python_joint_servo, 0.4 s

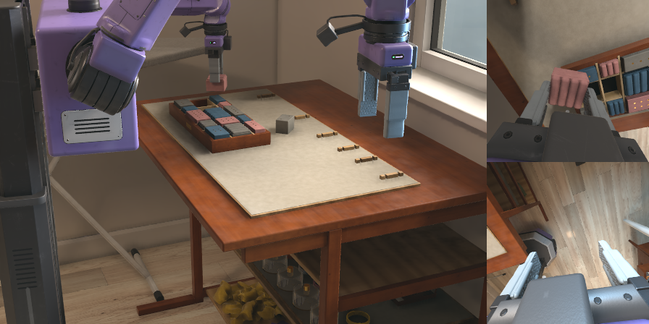R joints 151 0 -42 83 46 -90 -17, 476 -489 318, 0 0 -100, 0 -100 0, 94. L joints 109 95 69 95 -58 -106 15, 412 568 111, 1 1 -100, -33 -94 -1, 55. Torso joints 685. Base. Camera 46 -1490 679, 20 91 -37, 98 -21 -1
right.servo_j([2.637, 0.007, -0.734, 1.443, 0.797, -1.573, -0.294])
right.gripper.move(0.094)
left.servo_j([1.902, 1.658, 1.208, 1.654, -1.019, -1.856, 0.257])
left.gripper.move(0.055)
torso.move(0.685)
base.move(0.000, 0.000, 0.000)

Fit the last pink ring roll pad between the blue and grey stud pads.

right.servo_j([2.637, 0.007, -0.734, 1.442, 0.797, -1.574, -0.293])
left.servo_j([1.765, 1.820, 1.342, 1.903, -1.031, -1.875, 0.835])
left.gripper.move(0.046)
